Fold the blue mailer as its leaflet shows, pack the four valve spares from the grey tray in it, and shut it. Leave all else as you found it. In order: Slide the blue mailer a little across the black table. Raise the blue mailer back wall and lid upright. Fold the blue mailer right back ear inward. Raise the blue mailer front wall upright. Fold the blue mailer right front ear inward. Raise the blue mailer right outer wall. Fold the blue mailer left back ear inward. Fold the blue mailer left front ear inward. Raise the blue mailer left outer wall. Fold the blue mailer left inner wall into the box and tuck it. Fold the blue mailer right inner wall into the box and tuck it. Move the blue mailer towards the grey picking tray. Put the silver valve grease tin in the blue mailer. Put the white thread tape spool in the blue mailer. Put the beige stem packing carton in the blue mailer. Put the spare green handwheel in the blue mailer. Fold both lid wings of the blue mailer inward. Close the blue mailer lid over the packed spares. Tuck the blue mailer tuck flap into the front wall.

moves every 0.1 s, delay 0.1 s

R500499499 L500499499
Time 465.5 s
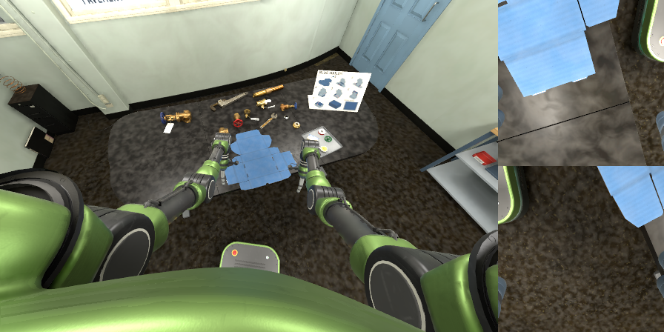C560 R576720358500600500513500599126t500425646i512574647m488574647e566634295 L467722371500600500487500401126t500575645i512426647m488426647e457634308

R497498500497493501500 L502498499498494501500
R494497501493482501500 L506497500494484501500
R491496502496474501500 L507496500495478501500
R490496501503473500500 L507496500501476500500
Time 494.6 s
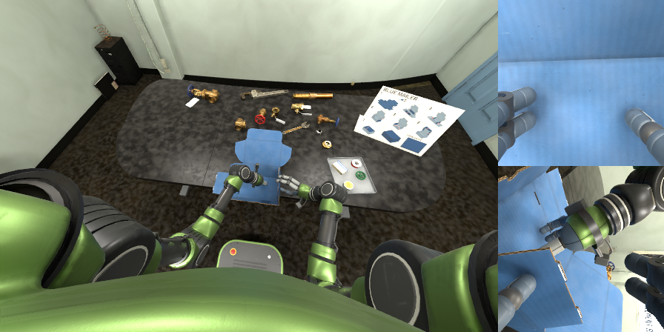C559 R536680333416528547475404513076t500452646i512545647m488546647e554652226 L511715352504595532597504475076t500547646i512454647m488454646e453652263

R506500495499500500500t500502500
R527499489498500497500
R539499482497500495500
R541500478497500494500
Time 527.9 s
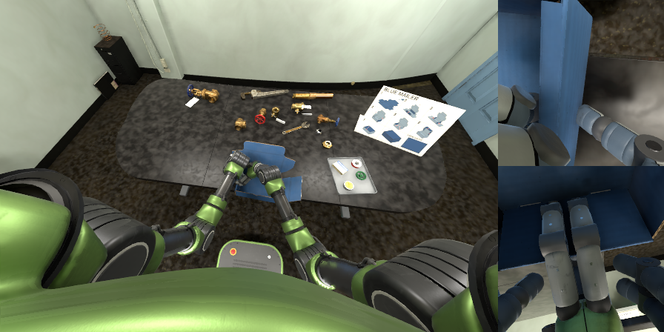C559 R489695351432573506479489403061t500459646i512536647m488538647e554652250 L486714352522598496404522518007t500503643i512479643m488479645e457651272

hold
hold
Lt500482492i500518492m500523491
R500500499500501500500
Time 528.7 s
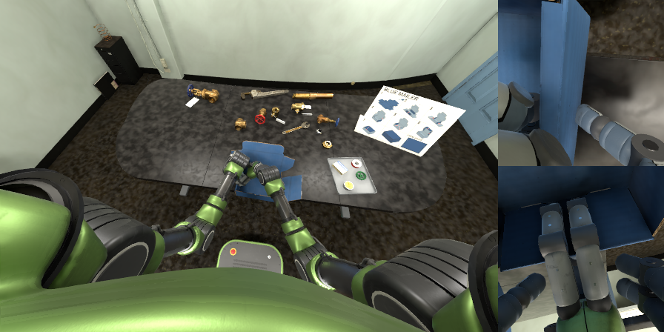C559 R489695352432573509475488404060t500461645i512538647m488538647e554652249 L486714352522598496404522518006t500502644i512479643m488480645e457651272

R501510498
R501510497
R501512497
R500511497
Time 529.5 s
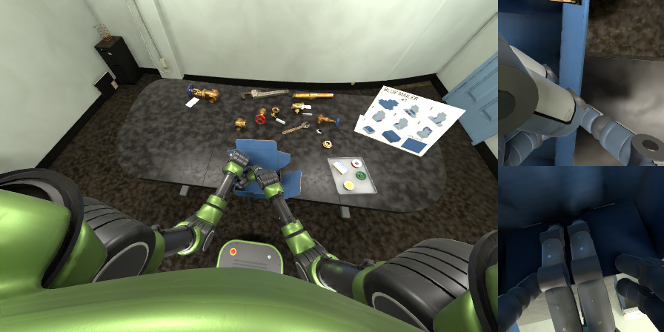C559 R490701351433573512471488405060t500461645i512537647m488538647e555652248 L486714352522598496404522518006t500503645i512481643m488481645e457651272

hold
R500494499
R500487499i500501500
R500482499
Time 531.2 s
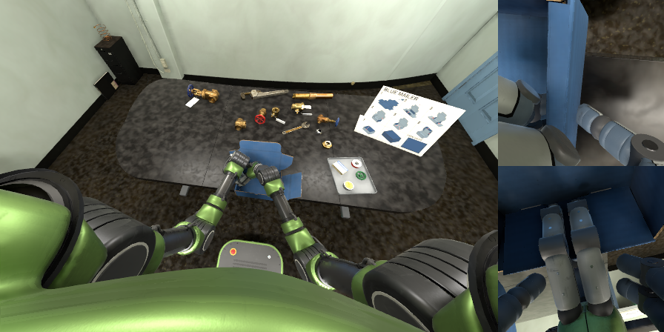C559 R489697352432573507477488403060t500461645i512538647m488538647e554652251 L486714352522598496404522518006t500503645i512480643m488480645e457651272

R500510497
R501512496
R501514496
R501514496i500499500
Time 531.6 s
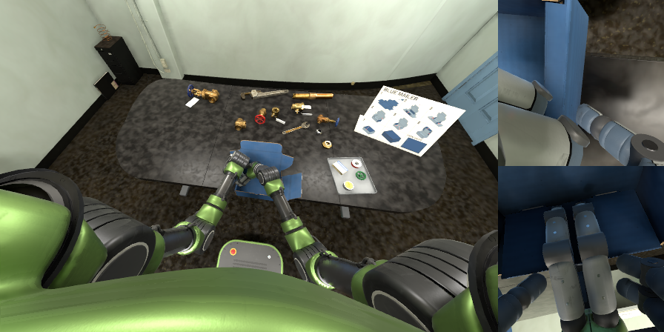C559 R489698353432573508479490403059t500462645i512539646m488538647e554652251 L486714353522598496404522518006t500503645i512480644m488480645e457651273

hold
Rt500498501
Ri500498501
hold
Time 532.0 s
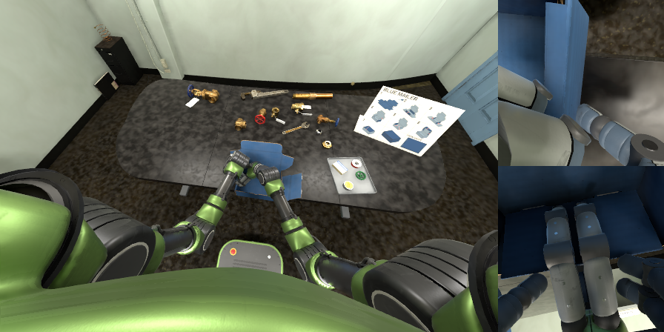C559 R489698353431572507479490403060t500462645i512539645m488538647e554652252 L486714353522598496404522518005t500502645i512480644m488480645e457651273

Rt500498501i500498502
R501511496
R501504496t500498501
R502497496499502499500t500498500i500498502
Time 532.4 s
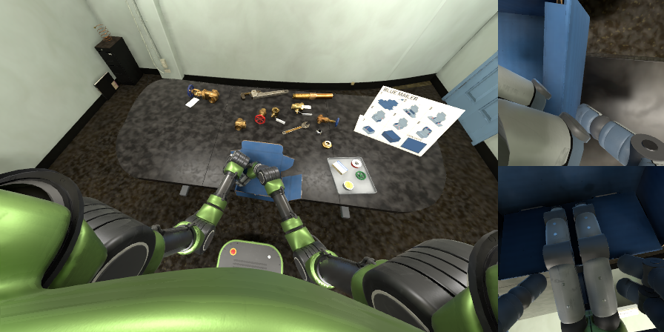C559 R489698353431572506480489403060t500461646i512539646m488538647e554652252 L486714353522598496404522518005t500502644i512480644m488480645e457651273

R502494497500504501500t500498500i500498502 L501501499500500502500
R502492498500506504500 L501500499501500504500t500483490i500517493m500523491
R503491498501507505500i500500501 L502500499501499505500t500481490i500519492m500525490
R504491499501506506500t500501500 L502500499501499506500
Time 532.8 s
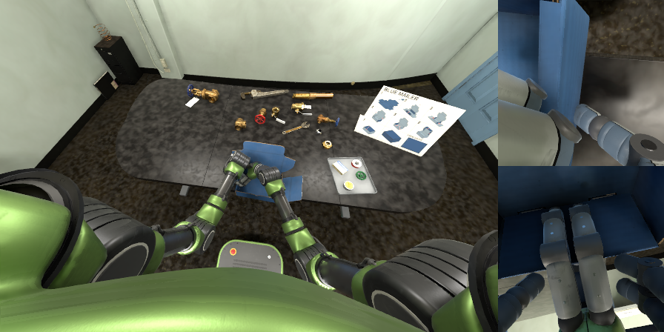C559 R490696352430571508476488404061t500459646i512537648m488538647e555652248 L486714352519598496404519518004t500501644i512480643m488480645e457651272

Ri500501499
Ri500501499
hold
R500499499500501500500
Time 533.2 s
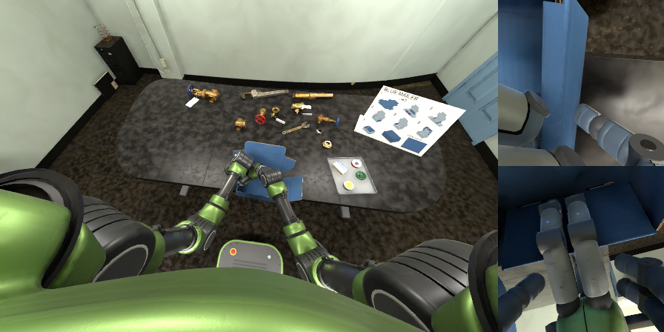C559 R490695352428568512473488405060t500460646i512537647m488538647e555653247 L487714352515599497403515518004t500502645i512481643m488481645e458650273

hold
hold
hold
R500503500
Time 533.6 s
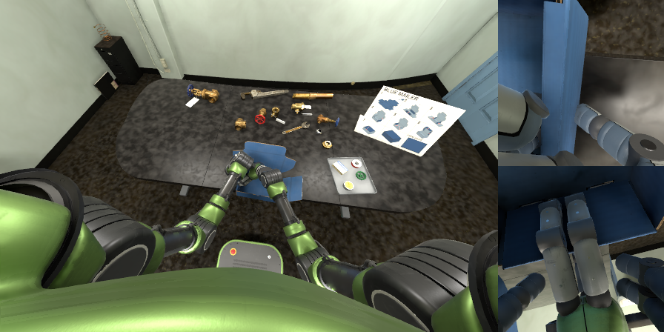C559 R490695352428568512472488405061t500460646i512538647m488538647e556653247 L487714352515599497403515518004t500502645i512481643m488481645e458650273

R499506499
R500509499
R500509498
R500510498
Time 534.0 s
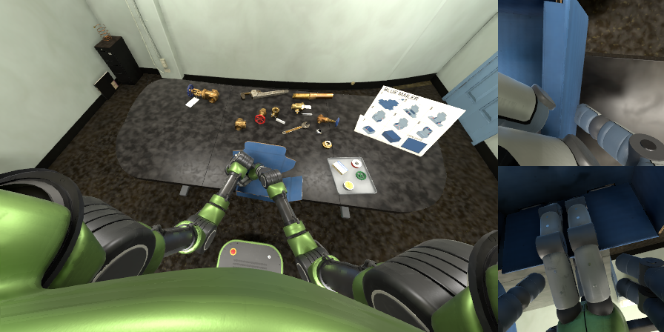C559 R490696352428568512472488405061t500460646i512538647m488538647e556652247 L487714352515599497403515518004t500501645i512481643m488481645e458650273

R500510498
R500512497
R501514496
R501514495t500499500 L500501499500500500500
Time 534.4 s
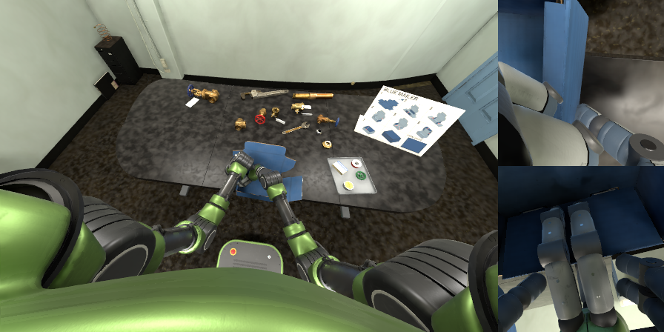C559 R490698352428567514472490405059t500462645i512538647m488538647e556653247 L487714353515599497403515518004t500502645i512481643m488481645e458650274

R501514495
R501514495497500499500
hold
hold
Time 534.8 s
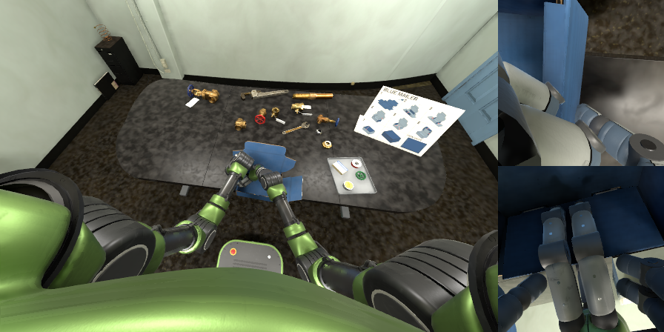C559 R490698353427566515472490405059t500462645i512538646m488538647e556653247 L487714353514599498403515518004t500502645i512481643m488481645e458650274

hold
R501516494t500498501 Lt500489495i500509497m500512496
R501519494 Lt500499500i500501500m500501500
R502521493 Lt500502500i500499500m500499500
R502524492t500497501 Lt500503500i500498500m500498500
R502525492 Lt500504500i500497500m500497500
R502526492 Lt500512500i500491501m500492500
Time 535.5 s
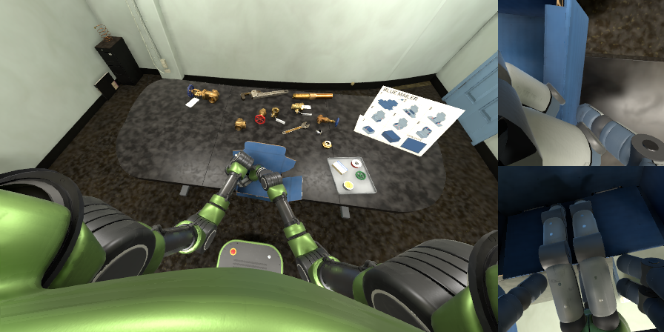C559 R490698353426566515472490405059t500462645i512538646m488538647e556653247 L487714353514599498403515518009t500505645i512479644m488479646e458650274

R502526492 L499501501t500529499i500481502m500483500
R502527492t500496501 Lt500531500i500475502m500477501
R500501501500500500500i500499502 L500501501t500524500i500482502m500484501
Li500492500m500493500
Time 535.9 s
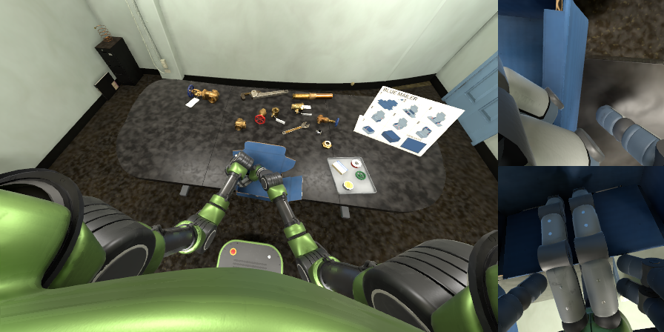C559 R490698353426565516471490405059t500462645i512538646m488538647e556653247 L487715353515599498403515518055t500532645i512459646m488461647e458650274

Li500501500m500502500
Li500504500m500505500
Li500505500
Rt500495501 Li500506500
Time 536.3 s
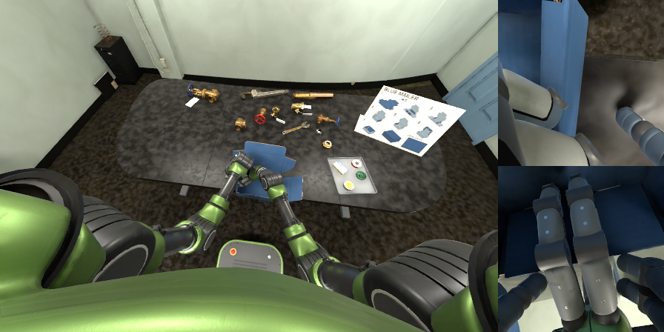C559 R490698352426565516471490405060t500461646i512539648m488538647e556653246 L487715352515599497403515518064t500539645i512457647m488460647e458650273

R500499497498500498500t500496500
R501497497496500496500
R502496497496500496500i500500499 Li500501500
R502497497
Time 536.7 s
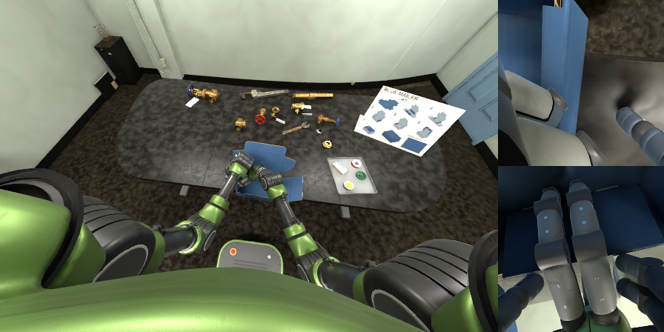C559 R490697352427567514471489405063t500458646i512538648m488538647e556653246 L487715352515599497403515518060t500539645i512462647m488462647e458650273

R502502497t500502500
R502508496t500503500
R502512496
R502516495t500503500
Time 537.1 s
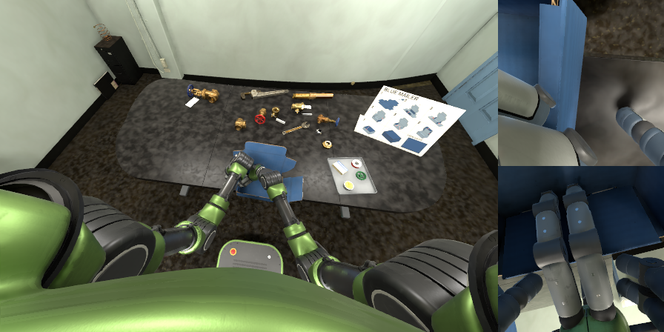C559 R491697352428568514471489405062t500458646i512538647m488538647e556653246 L487715352515599497403515518060t500539645i512462647m488462647e458650273

R502520493t500503500
R501523492t500503500
R501525492t500504500
R501526491496499498500
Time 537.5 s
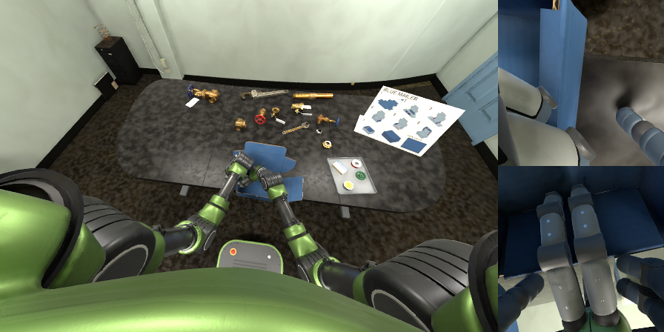C559 R491698353427566516471491405062t500459645i512538646m488538647e556653247 L487715353515599498403515518060t500539645i512462647m488462647e458650274

R501526491
R501526491t500504500
Ri500499502
hold
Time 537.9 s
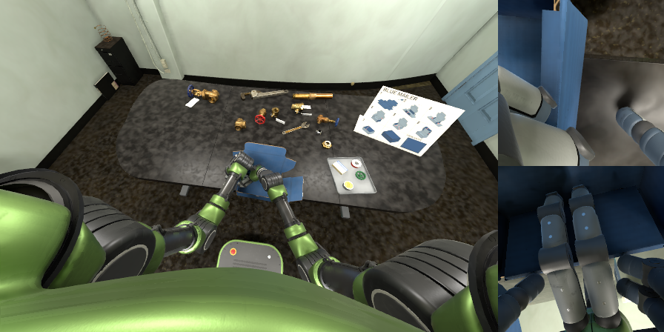C559 R491698353427566516471490405062t500460645i512539645m488538647e556653247 L487715353515599498403515518060t500539645i512462647m488462647e458650274

Rt500505501
hold
Ri500498503
Rt500505501
hold
R499501501500500500500i500498502
Rt500506501
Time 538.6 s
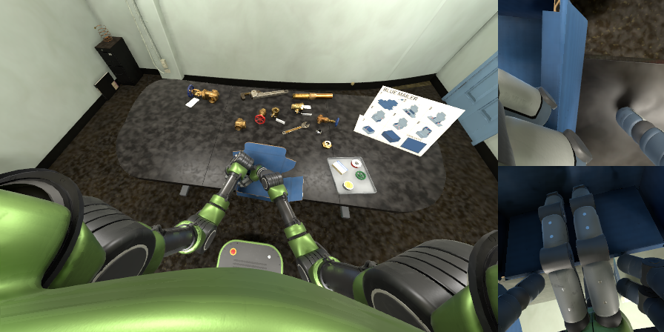C559 R491698353426566516471490405061t500460646i512539647m488538647e556653247 L487715353514599498403515518060t500539645i512462647m488462647e458650274

R499501501i500498502
Rt500504500i500497501
Ri500495500
R499502497t500500499
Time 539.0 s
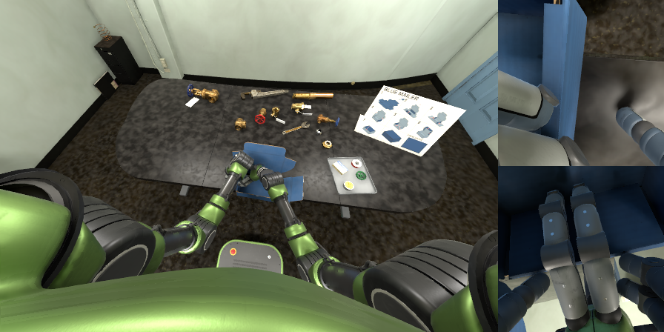C559 R491698353426566515471490405057t500465646i512541648m488538647e556653246 L487715352515599497403515518060t500539645i512462647m488462647e458650273

R499506497500500499500t500496499i500495499
R499510496499500498500i500495499
R499514494t500496500
R500517493499499497500
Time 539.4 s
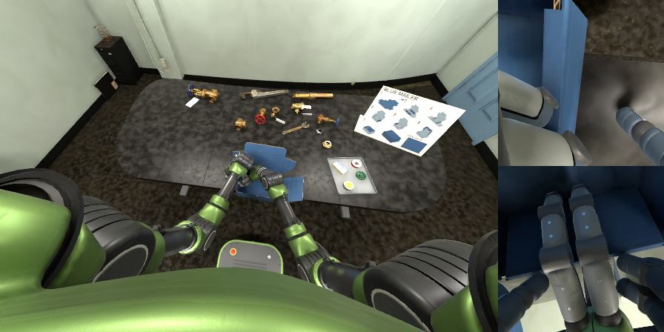C559 R491698352426566515471489405058t500463645i512538647m488538647e556653246 L487715352515599497403515518060t500539645i512462647m488462647e458650273

R500520492498499497500
R500523491t500498501
R500524491t500498501
R501525491t500498501
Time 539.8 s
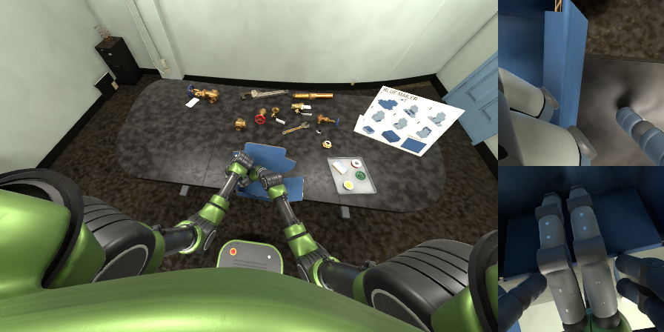C559 R491698353426566516471490405059t500461645i512537646m488538647e556653247 L487715353515599498403515518060t500539645i512462647m488462647e458650274

Ri500498501
Rt500498501
Ri500499501
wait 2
Ri500500502
hold
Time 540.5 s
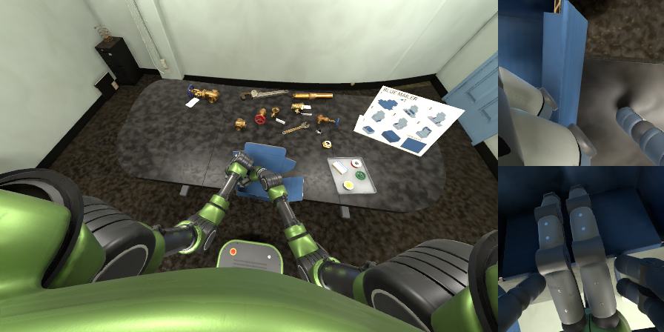C559 R491698353426565516470490405059t500461645i512536646m488538647e556653247 L487715353515599498403515518060t500539645i512462647m488462647e458650274

L499501501
Ri500501502
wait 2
R502511495i500502502
R505497497497499496500
R516486496498500497500t500499501i500503502
R531476493499503500500t500499501 L500496500500500499500
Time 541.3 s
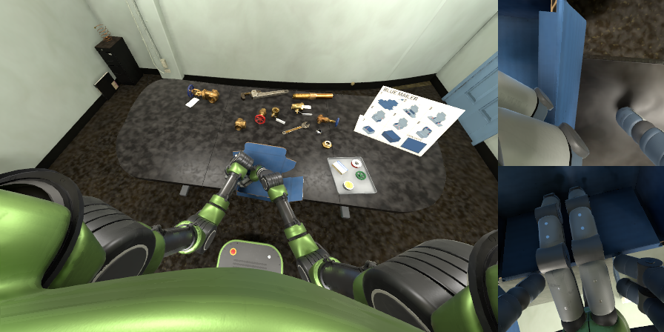C559 R492698351428568514471489405060t500460646i512537647m488538647e557653245 L487715352515599497403515518060t500539645i512462647m488462647e458650273

R552470489501507503500t500501500i500501500 L500478499499501493500
R572474482501511505500i500499499 L500459498498502487500
R584481479501514506500 L502449498498506484500
R589486478501515507500 L507450498500513483500
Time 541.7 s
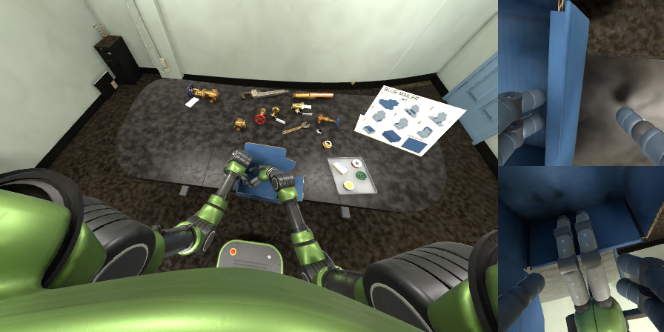C559 R509690347427565520464488408061t500460646i512538648m488538647e559653233 L487707352523597496404523519060t500539645i512462647m488462647e456651271

R592491479500516508500i500500499 L514463497505527487500
R593494479498517509500 L521476496512541491500
R594497479497517509500 L527487495517551493500
R594498478497517510500 L529495495520556495500
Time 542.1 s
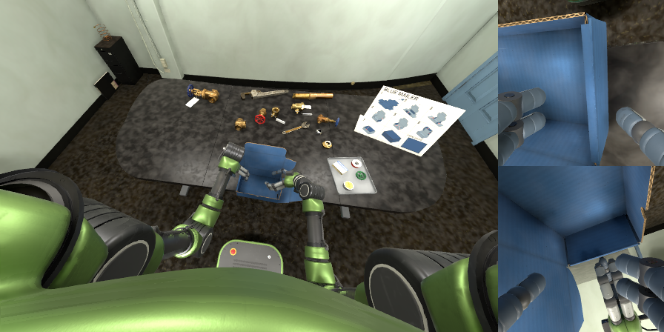C559 R538687341426559533449483416060t500460646i512538647m488538647e554651223 L492696351534594492419533548060t500539645i512462647m488462647e454652267

R593500479497517509500 L528505494520556497500
R590503480496517510500 L525515495520555499500
R580512486495515511500 L521525496519554501500
R567523492493513512500 L518534496518551503500
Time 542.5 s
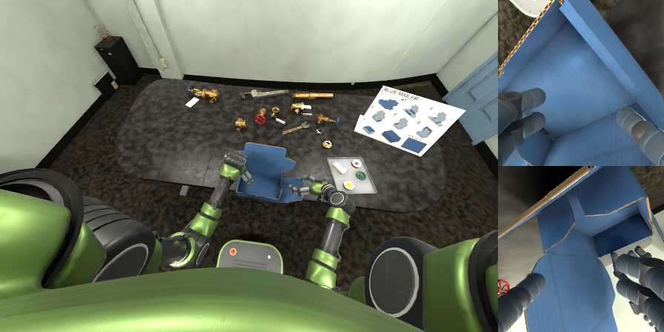C559 R564687336427553543438475425060t500460646i512538646m488538647e549651225 L500696350533594491458523588060t500539645i512462647m488462647e452652262

R551535499492511513500 L515542497514538505500
R538544504491509514500 L511547497509523507500
R525547507491507514500 L507545497
R513545508491506513500 L503538498503504503500
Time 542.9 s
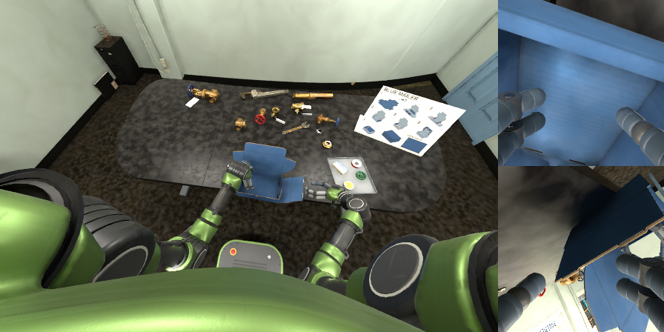C559 R582696335426546548434460436060t500460646i512538646m488538647e553653235 L505709349524597493502507600060t500539645i512462647m488462647e451653259

R496536508 L501526498
R481526508496502504500
R480516506
R486509504 Lt500503501
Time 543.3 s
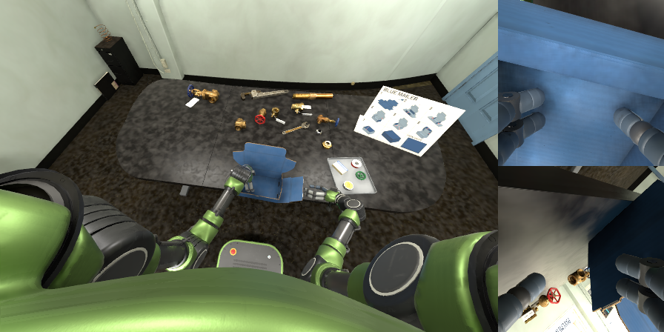C559 R582709339423541549436448443060t500460646i512538646m488538647e558653241 L506716350521598496505503600059t500537645i512462645m488462647e452653260

hold
Lt500504502i500501502
hold
Lt500505502
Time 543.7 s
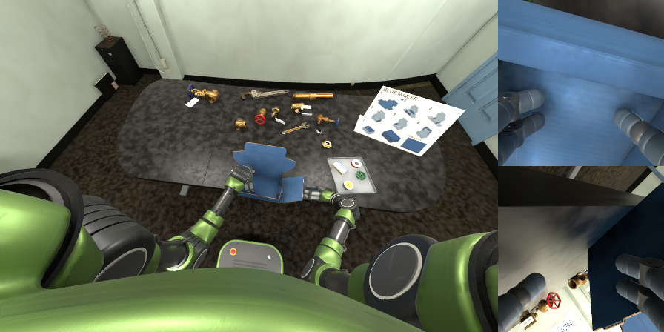C559 R580710339423541549436448443060t500460646i512538646m488538647e558653240 L506715350521598496505503600058t500537645i512461646m488462647e452653260

Li500501502
Lt500506501
R500500502 Li500501502
R500500503 Lt500506501
Li500501503
Lt500507502
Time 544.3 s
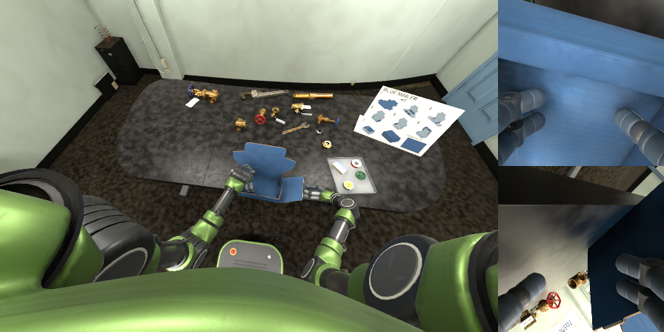C559 R580710340423541549436448443060t500460646i512538646m488538647e558653241 L506715350521598496505503600059t500538645i512462646m488462647e452653260

Lt500507502
Lt500507501
Li500500502
hold
R495496502496500503500 Lt500508501
R485487503489501507500
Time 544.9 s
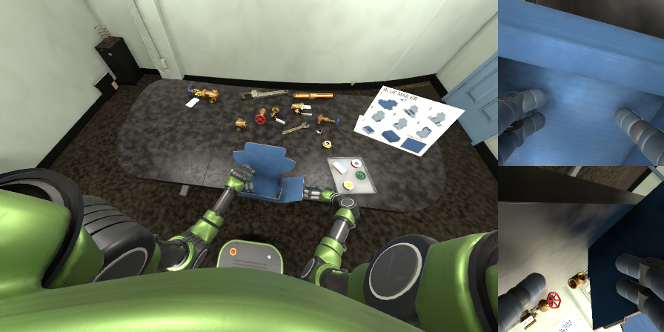C559 R580710340423541549436448443060t500460646i512538646m488538647e558653241 L506715350521598496505503600059t500538646i512463647m488462647e452653261

R476480503482500511500
R470477503475501514500 Lt500508500i500499501
R466478502471501515500 Lt500509500
R463481502468501515500 Li500498501
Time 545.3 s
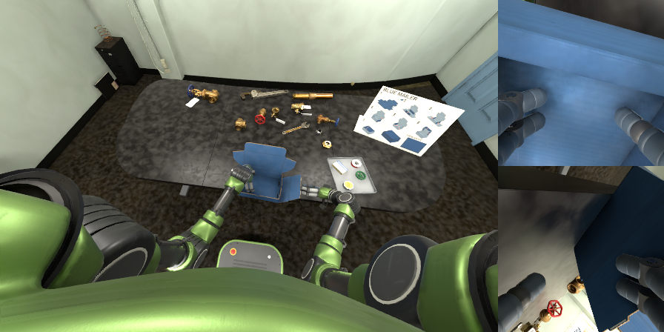C559 R574705340419540543442433453060t500460646i512538646m488538647e559653241 L506715350521598496505503600059t500538646i512463647m488462647e452653261

R460484502467501514500
R458487502466501513500
R456490502467501510500 Lt500509501
R456493503470501506500
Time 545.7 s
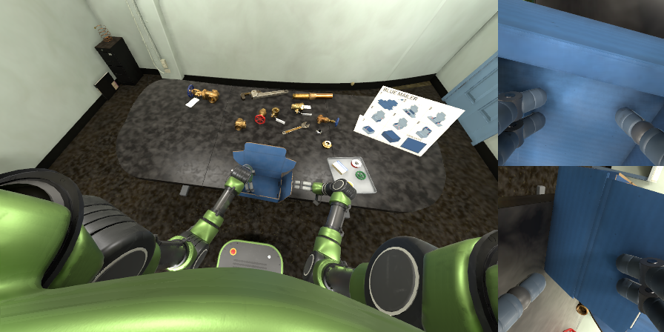C559 R560699340412539528456412485060t500460646i512538646m488538647e561653247 L506715350521598496505503600059t500538645i512463646m488462647e452653260

R460495504476501497500 Li500497502
R467497504483501485500
R474499504488500474500
R480501504491500468500 Lt500510501
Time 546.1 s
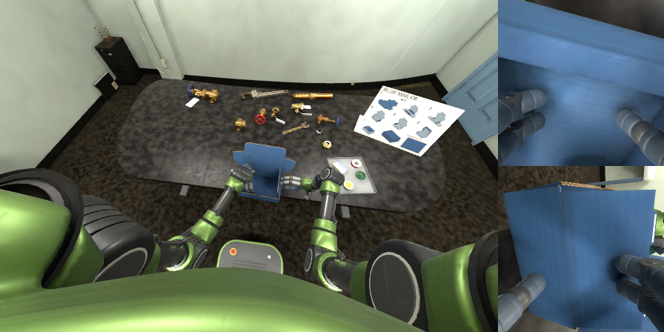C559 R548697341415550518451413509060t500460646i512537646m488537646e561652250 L506715350521598496505503600059t500538645i512463646m488462647e452653260

R483502504493500465500 Li500497502
R485504505493500465500m500502500
R486509505494500465500
R487517505494500467500 Lt500510502
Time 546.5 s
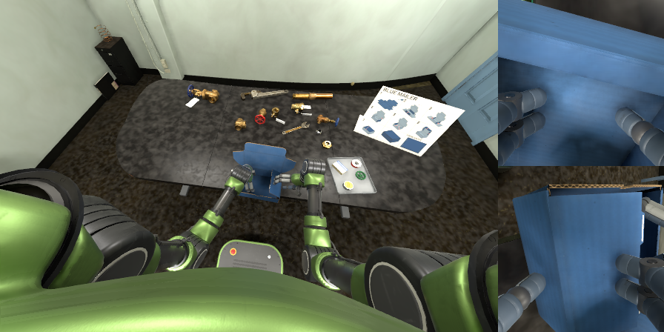C559 R543699341436576513426435515060t500460646i512538646m488537646e559652252 L506715350521598496505503600059t500539645i512463646m488462647e452653260

R490526504496500474500m500502500 Li500496503
R496535502498500486500
R500533501499500496500m500500501 Lt500511501i500496502
R502523500
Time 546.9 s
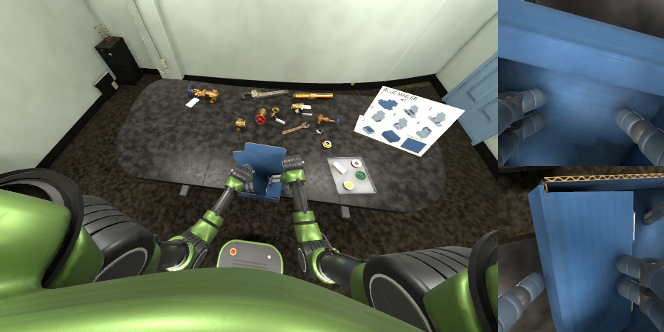C559 R541707342462592509410461518061t500460646i512538646m488539646e557652256 L506715350521598496505503600059t500539646i512463647m488462647e452653260

R501512501500500501500 Li500495502
Ri500500501m500499500
R500503501m500498500
Li500495501
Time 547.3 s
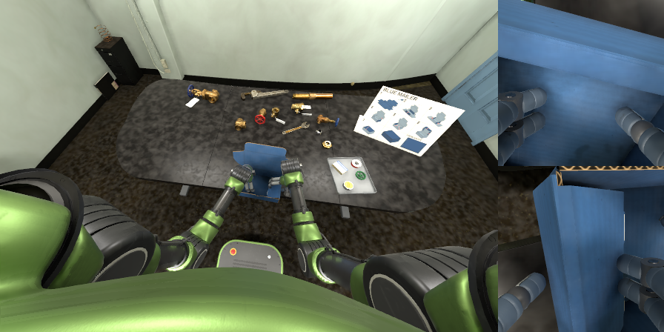C559 R541711342461591509410460518061t500460646i512539647m488539647e557652255 L506715350521598496505503600060t500539646i512463647m488462647e452653260

Rm500498499 Lt500511500
Rt500505500i500500499m500500499 Li500494501
R501503501i500500499
Rt500505500
